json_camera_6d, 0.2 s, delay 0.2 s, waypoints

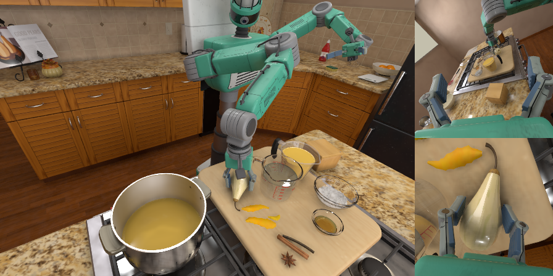R 101 147 659, 9 84 53, -95 -8 30, 58. L 578 -353 884, -71 43 -55, -66 -13 74, 116. Base. Camera 583, 4 -82 -56
{"right": {"position": [0.101, 0.147, 0.659], "rotation": [-0.296, 0.528, -0.796, -0.951, -0.083, 0.298], "gripper": 0.058}, "left": {"position": [0.578, -0.353, 0.884], "rotation": [-0.245, -0.893, -0.377, -0.655, -0.134, 0.743], "gripper": 0.116}, "base": [0.000, 0.000, 0.000]}

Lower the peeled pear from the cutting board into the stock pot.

{"right": {"position": [0.102, 0.139, 0.653], "rotation": [-0.287, 0.529, -0.799, -0.953, -0.075, 0.293], "gripper": 0.056}, "left": {"position": [0.579, -0.353, 0.885], "rotation": [-0.246, -0.893, -0.377, -0.655, -0.133, 0.744], "gripper": 0.116}, "base": [0.001, 0.001, 0.000]}
